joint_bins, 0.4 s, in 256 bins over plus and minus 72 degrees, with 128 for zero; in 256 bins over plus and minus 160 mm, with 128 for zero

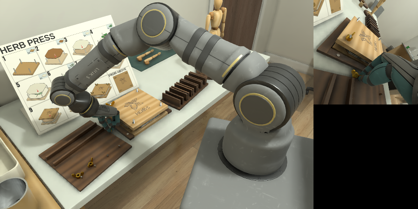R joints 21 66 34 74 127 -87 -17, 482 -71 21, 0 0 -100, -71 -70 0, 0, tips 12 33 105, 15 43 105, 5 37 57. Torso joints 579. Base. Camera 112 434 586, 30 -73 -61, -93 -36 -2

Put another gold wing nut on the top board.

130 119 131 133 130 124 126 0 128 128 128 128 128 128 128 128 126 128 128 128 128
